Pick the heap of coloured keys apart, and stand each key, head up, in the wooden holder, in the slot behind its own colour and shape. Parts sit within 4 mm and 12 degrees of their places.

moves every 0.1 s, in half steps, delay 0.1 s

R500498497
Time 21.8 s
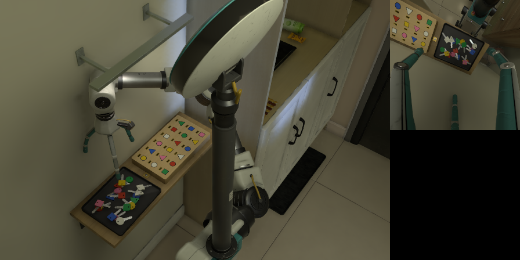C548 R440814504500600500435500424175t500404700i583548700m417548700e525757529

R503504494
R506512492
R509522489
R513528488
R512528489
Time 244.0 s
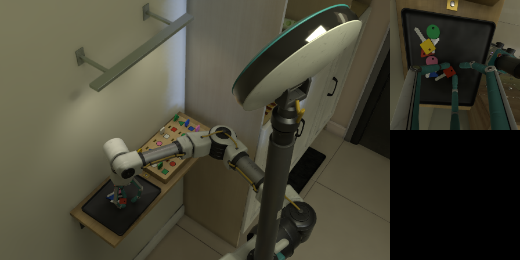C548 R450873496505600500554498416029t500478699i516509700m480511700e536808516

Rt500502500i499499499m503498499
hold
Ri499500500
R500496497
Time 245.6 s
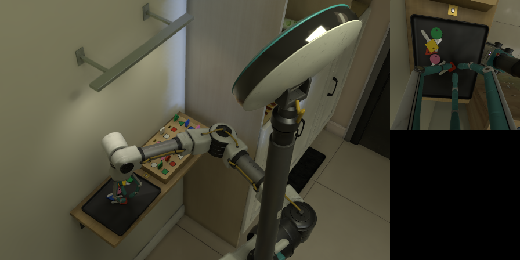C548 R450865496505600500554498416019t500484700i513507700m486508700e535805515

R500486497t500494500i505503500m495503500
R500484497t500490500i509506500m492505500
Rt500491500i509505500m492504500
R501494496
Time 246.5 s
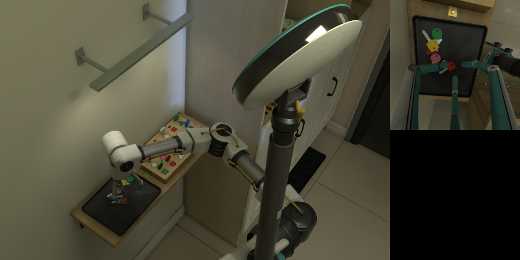C548 R450863496505600500554498416039t500474699i522513699m478513699e535804515

R502516501500486500500
R503526500500488500500
R501522498
R501512498
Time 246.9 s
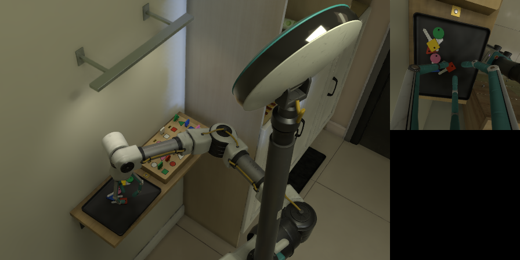C548 R450866497505600500559498420039t500474699i522513699m478513699e536805515

hold
R500500497
R500500497
hold
hold
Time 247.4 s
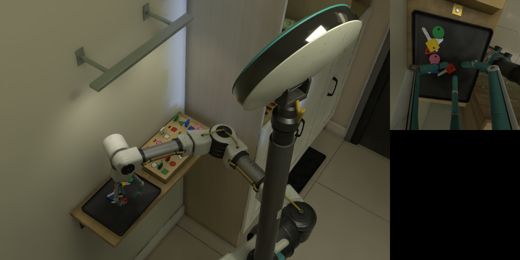C548 R450868497504600500560498420039t500474699i522513699m478513699e536807515

hold
R500506497
R501514498
R501522498
R501524498
R500520497
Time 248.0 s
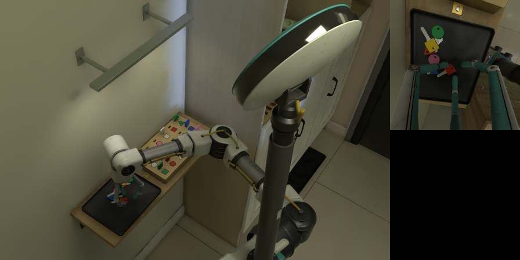C548 R450870497505600500560498420039t500474699i522513699m478513699e536808516

R500512497t500502500i498499500m502499500
R497506498t500508500i493496500m507496500
Rt500501500i499500500m501499500
Rt500501500i498499500m502499500
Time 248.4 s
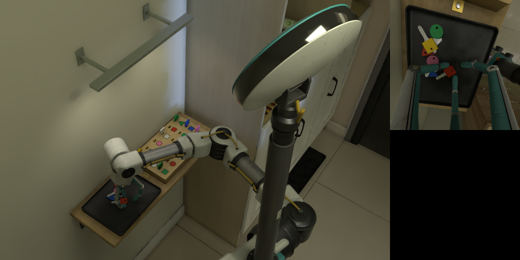C548 R450873497504600500560498420033t500477699i520511699m480512699e536809516

Rt500502500i498499500m502498500
Rt500503500
R500498497
R500496497
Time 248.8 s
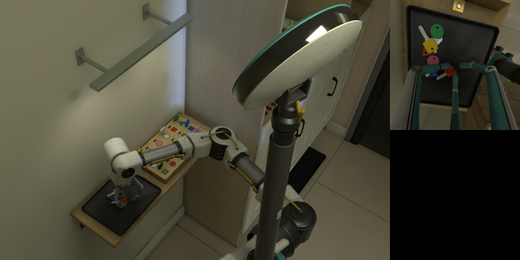C548 R450873497504600500560498420028t500479700i517510699m482511699e536809516

R500492497
R500484497
R501476496
R501468496
R500466497t500502499m503498499
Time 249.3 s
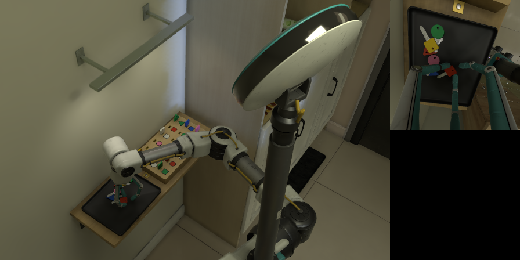C548 R450871497504600500560498420027t500480699i516509699m482511700e536809516

R500468497t500502500i499499500
R500476497t500504500i497498500m504498500
hold
Rt500501500m501499500
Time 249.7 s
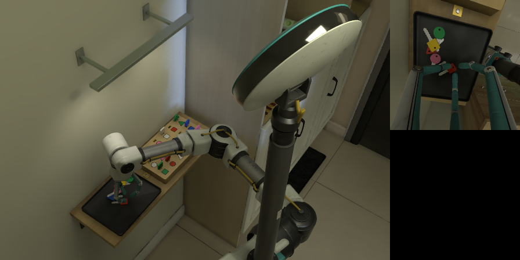C548 R450866497504600500560498420021t500483699i515508699m485508699e536806515

Ri500500501
Rt500501500i499499500m501499500
R500492497t500499500i500500499m501500500
R500486497t500495500i504503499m496503500
R500484497t500491500i509505500m491505500
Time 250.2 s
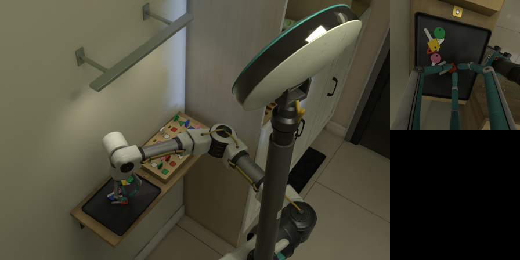C548 R450865497504600500560498420017t500484699i513507699m487507699e536806515

Rt500492501i509505501m491505501
hold
R500496497t500498500m498501500
hold
hold
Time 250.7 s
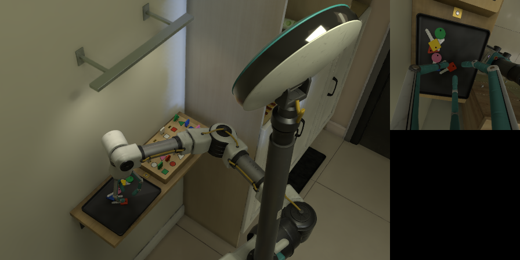C548 R450863497504600500560498420038t500474700i522513700m478513700e535805515

hold
R502502494
R500506493500502500500
R500516493
R500524493
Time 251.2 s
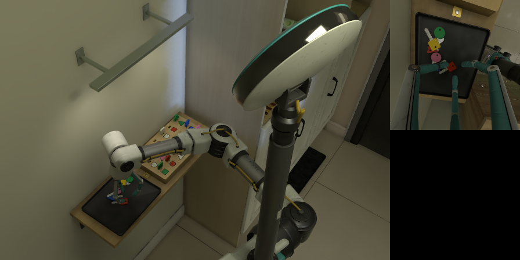C548 R450864497504600500560498420039t500474699i522513700m478513699e536805515

R499522494
R501514496
hold
hold
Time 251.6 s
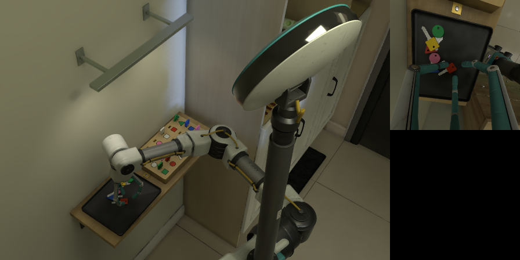C548 R450868496504600500560498420039t500474699i522513700m478513699e536807515

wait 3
R500506497
R500516497
R500524497
R501524498
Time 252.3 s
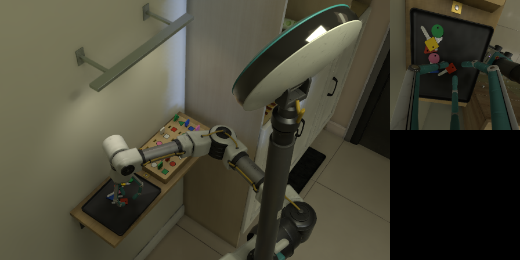C548 R450869496504600500560497420039t500474699i522513700m478513699e536808515

R501518498
R500512497t500503500i497499500m502499500
Rt500508500i493496500m507496500
R497502498t500501500i498499500m501499500
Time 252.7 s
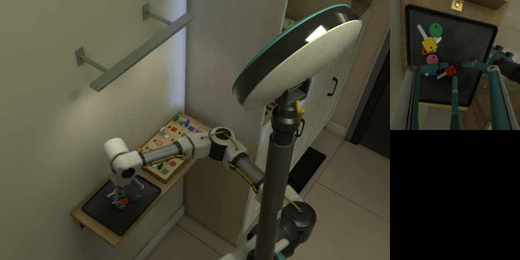C548 R450873496504600500560498420038t500475699i522513700m478513699e536810516

Rt500501500i498499500m502499500
Rt500502499i498499499m503498499
R500500497
R500498497t500502500
